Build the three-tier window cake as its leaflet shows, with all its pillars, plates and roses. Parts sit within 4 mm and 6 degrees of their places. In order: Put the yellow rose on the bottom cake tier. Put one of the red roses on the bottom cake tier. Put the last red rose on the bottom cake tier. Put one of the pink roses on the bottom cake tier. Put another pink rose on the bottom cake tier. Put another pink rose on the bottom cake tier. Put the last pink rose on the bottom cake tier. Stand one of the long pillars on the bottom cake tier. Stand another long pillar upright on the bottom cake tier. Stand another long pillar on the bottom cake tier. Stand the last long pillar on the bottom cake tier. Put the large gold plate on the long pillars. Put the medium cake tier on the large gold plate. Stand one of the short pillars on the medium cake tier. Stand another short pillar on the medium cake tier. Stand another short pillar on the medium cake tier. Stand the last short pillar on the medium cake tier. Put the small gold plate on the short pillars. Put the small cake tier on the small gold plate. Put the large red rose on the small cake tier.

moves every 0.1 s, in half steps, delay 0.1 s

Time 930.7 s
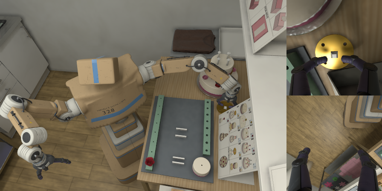C554 R361757333500600500588500548126t500426646i500574647e333686382 L607824448500600500591500460033t500525630i500476630e556732469

L497514500
L497510500
L499504502
L497500500
hold
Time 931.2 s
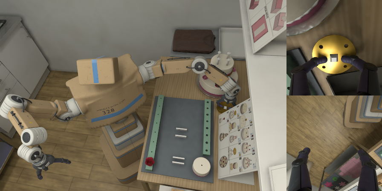C554 R361757333500600500588500548126t500426646i500574647e333686382 L607828448500600500591500460032t500525630i500476630e557734469

hold
Lt500496501i500504501
hold
Lt500497500i500504500
L498500503t500497500i500505500
hold
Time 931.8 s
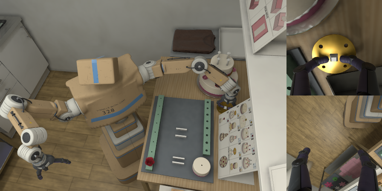C554 R361757333500600500588500548126t500426646i500574647e333686382 L607828448500600500591500460023t500521630i500481630e557734469

Lt500497501i500504501
Lt500497501i500504501
Li500499500
Lt500497500
Lt500496500
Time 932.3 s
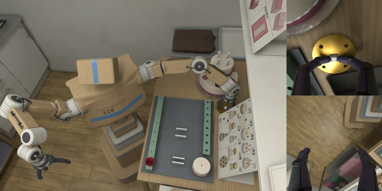C554 R361757333500600500588500548126t500426646i500574647e333686382 L607828448500600500591500460017t500516630i500483630e557734469

hold
Lt500501500i500501500
Lt500500499i500505498
Li500506498
L498496503
L498490503t500498500
L498484503t500498499
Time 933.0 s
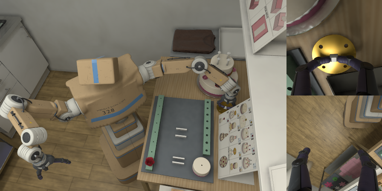C554 R361757333500600500588500548126t500426646i500574647e333686382 L607827449500600500591500460014t500516629i500484629e556734469

L498482503t500497499
L498486503
L496490502i500504499
hold
hold
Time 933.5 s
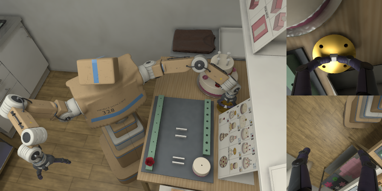C554 R361757333500600500588500548126t500426646i500574647e333686382 L607825449500600500591500460014t500515630i500484630e556732470

hold
L497492500
L499488502
L496480505
L494472505
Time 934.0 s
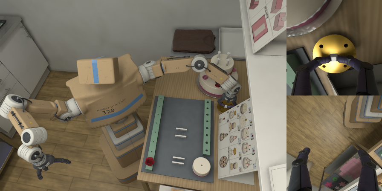C554 R361757333500600500588500548126t500426646i500574647e333686382 L607823449500600500591500460014t500515630i500484630e556731470

L490464507
L483462510
L473464510
L466468509500498500500
L460474507500492500500
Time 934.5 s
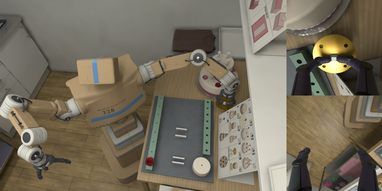C554 R361757333500600500588500548126t500426646i500574647e333686382 L602815451501600499592499460014t500515630i500484630e554724477

L455482504502486501500
L454486501502478501500
L454490498500470503500
L454494495499468502500
L452496494500466500500
